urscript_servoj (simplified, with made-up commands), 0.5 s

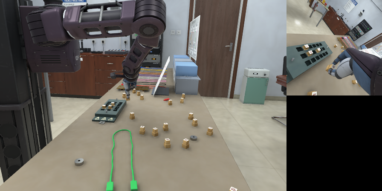R joints 99 22 -129 126 34 -16 46, 320 74 98, 4 14 -99, -8 99 14, 3, tips 12 28 104, 13 51 105, 6 37 56, -8 35 51, -18 34 46. Torso joints 672. Base. Camera 280 -824 359, 12 95 -28, 99 -12 1
servoj([1.7361, 0.3796, -2.2569, 2.2021, 0.5917, -0.2823, 0.8078])
rq_move(245)
set_thumb([0.012, 0.028, 0.104])
set_index([0.013, 0.051, 0.105])
set_middle([0.006, 0.037, 0.056])
set_ring([-0.008, 0.035, 0.051])
set_little([-0.018, 0.034, 0.046])
set_torso([0.672])
set_base([0.000, 0.000, 0.0000])

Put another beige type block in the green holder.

servoj([1.9865, -0.1049, -2.4794, 2.0996, 0.5133, 0.2544, 0.7015])
rq_move(254)
set_thumb([0.013, 0.034, 0.103])
set_index([0.014, 0.045, 0.104])
set_middle([0.006, 0.037, 0.057])
set_ring([-0.008, 0.034, 0.051])
set_little([-0.017, 0.034, 0.046])
set_base([0.000, 0.000, 0.0001])
